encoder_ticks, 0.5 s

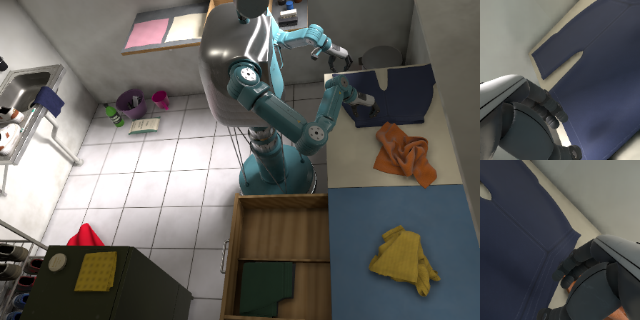R joints 62 36 -82 112 24 -80 78, 478 -117 880, 0 0 -100, 100 0 0, 40, tips 15 20 124, 21 74 126, 4 75 125. L joints 9 23 -28 132 1 -92 35, 395 167 881, 0 0 -100, -100 0 0, 35, tips 15 -23 124, 21 -72 125, 4 -74 125. Torso joints 337. Base. Camera 355 -1178 2121, -25 55 -79, 97 10 -24
2756,2456,1116,3324,2327,1140,2936,40,15,20,124,21,74,126,4,75,125,2150,2305,1728,3550,2060,1000,2452,35,15,-23,124,21,-72,125,4,-74,125,337,0,0,2048

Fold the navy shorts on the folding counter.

2735,2452,1101,3297,2297,1172,2945,39,15,20,124,21,73,125,4,74,125,2126,2307,1719,3516,2041,1056,2460,38,15,-20,125,22,-73,126,4,-73,125,337,0,0,2048
